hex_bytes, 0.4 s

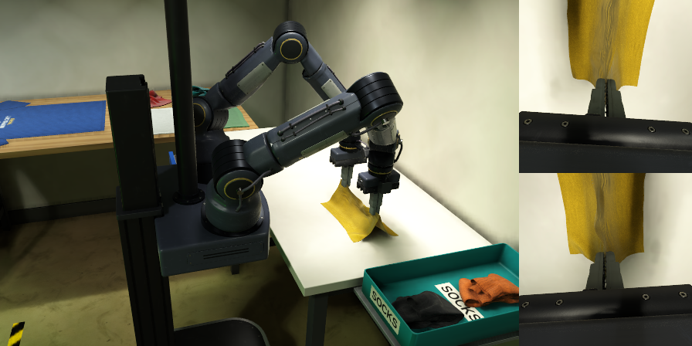R 342 683 1144, 0 100 0, 95 0 31, 2. L 287 681 1315, 0 100 0, -95 0 -31, 2. Base. Camera 1568, 0 44 90, 100 -1 0

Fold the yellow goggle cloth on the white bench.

7FF6B15DF800800800FFF7FA94F5DE800800800FFF800800800
